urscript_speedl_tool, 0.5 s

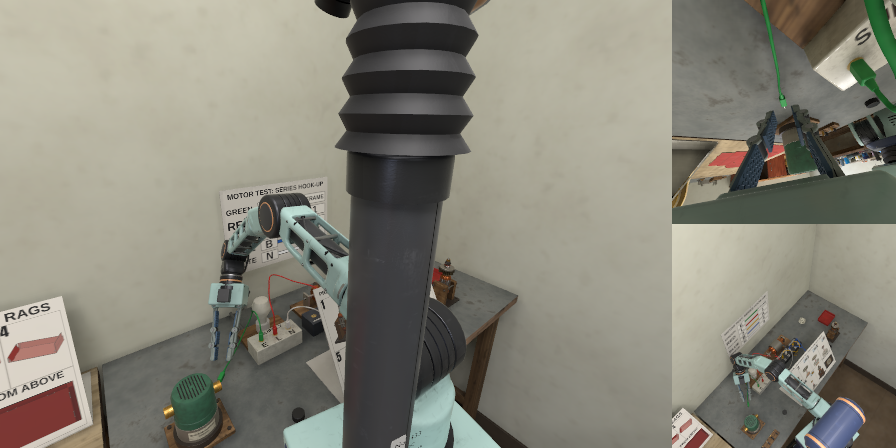R -300 608 652, 0 78 -62, 100 0 0, 29. Base. Camera 671, 1 34 94, 100 -2 0

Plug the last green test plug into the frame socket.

speedl(in_tool([0.020, 0.002, 0.072, 0.00, 0.00, 0.00]), a=5)
rq_move(201)
set_base([0.000, 0.000, 0.000])
